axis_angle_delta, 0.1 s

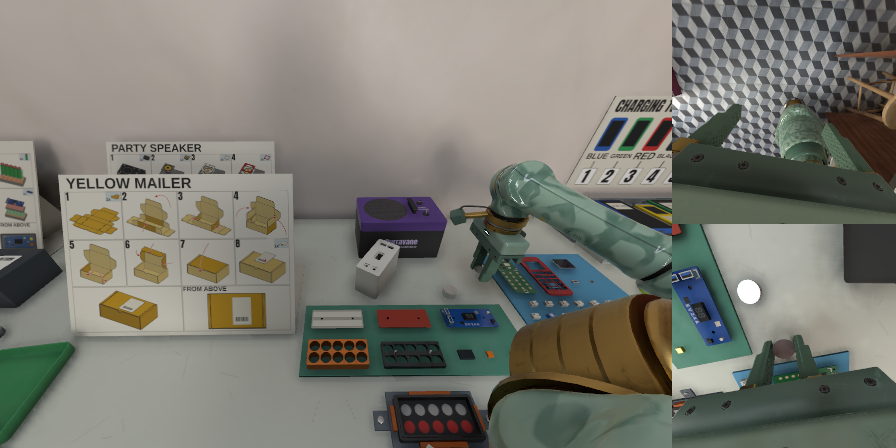R 252 -572 866, 1 0 -100, 73 -68 1, 27. L 238 479 958, 1 0 -100, 57 -82 1, 110. Base. Head -44 34. Camera 189 -62 1260, 60 -58 -56, -69 -72 0

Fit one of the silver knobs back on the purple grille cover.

right position: 2.1 -0.5 4.3; rotation: 0.56 0.83 0.04 0.2; gripper: 0.0
left position: 0.0 0.0 0.0
base: 0.0 0.0 0.0
